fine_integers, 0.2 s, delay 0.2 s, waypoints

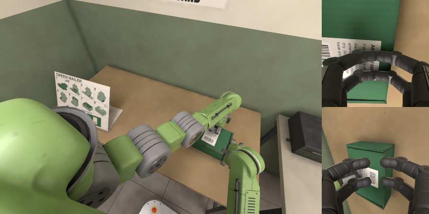R 487 -111 167, 53 -1 -84, -84 0 -53, 14, tips 18 -15 130, 18 15 131, -18 15 131, -18 -15 131. L 641 -12 80, 0 0 -100, 100 1 0, 0, tips 18 6 129, 18 -3 129, -18 -5 129, -18 5 129. Base. Camera 99 38 814, 55 33 -77, 51 -86 0
48656,-11071,16650,-19008,19096,-5624,1398,1823,-1506,13027,1842,1492,13057,-1842,1526,13075,-1842,-1497,13065,64051,-1167,7956,22127,22295,45,0,1845,629,12873,1842,-346,12888,-1842,-525,12926,-1842,488,12898,0,0,0

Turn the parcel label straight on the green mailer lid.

48656,-11096,16654,-18933,19030,-5732,3612,1823,-2814,13129,1842,2786,13060,-1842,2810,13076,-1842,-2795,13066,63725,-1127,9052,22164,22327,38,0,1845,-1071,11673,1842,2059,10887,-1842,2075,10828,-1842,-2111,10799,49,-39,-1
